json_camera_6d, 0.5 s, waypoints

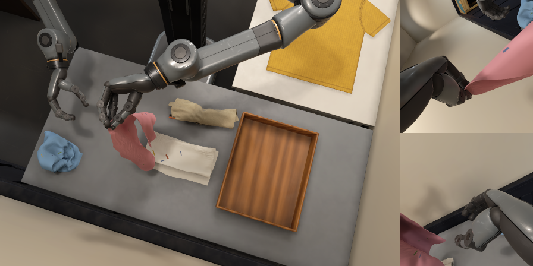R -390 -75 943, 67 68 30, -68 72 -14, 43, tips 17 17 123, 26 76 125, 6 77 125, -15 77 121. L -204 -24 689, -37 93 -1, 93 36 -8, 0, tips 14 -43 123, 24 -50 125, 6 -51 125, -13 -48 121. Base. Camera 1165, 0 -20 -98
{"right": {"position": [-0.390, -0.075, 0.943], "rotation": [0.313, 0.104, -0.944, -0.676, 0.723, -0.144], "gripper": 0.043, "thumb": [0.017, 0.017, 0.123], "index": [0.026, 0.076, 0.125], "middle": [0.006, 0.077, 0.125], "ring": [-0.015, 0.077, 0.121]}, "left": {"position": [-0.204, -0.024, 0.689], "rotation": [0.067, 0.042, 0.997, 0.929, 0.363, -0.078], "gripper": 0.000, "thumb": [0.014, -0.043, 0.123], "index": [0.024, -0.050, 0.125], "middle": [0.006, -0.051, 0.125], "ring": [-0.013, -0.048, 0.121]}, "base": [0.000, 0.000, 0.000]}

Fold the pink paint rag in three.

{"right": {"position": [-0.390, -0.074, 0.941], "rotation": [0.312, 0.081, -0.947, -0.642, 0.752, -0.147], "gripper": 0.024, "thumb": [0.018, 0.033, 0.121], "index": [0.025, 0.067, 0.123], "middle": [0.006, 0.069, 0.124], "ring": [-0.015, 0.072, 0.121]}, "left": {"position": [-0.203, -0.030, 0.690], "rotation": [0.082, 0.049, 0.995, 0.888, 0.450, -0.095], "gripper": 0.000, "thumb": [0.020, -0.066, 0.112], "index": [0.023, -0.033, 0.117], "middle": [0.006, -0.043, 0.121], "ring": [-0.013, -0.048, 0.121]}, "base": [0.000, 0.000, 0.000]}
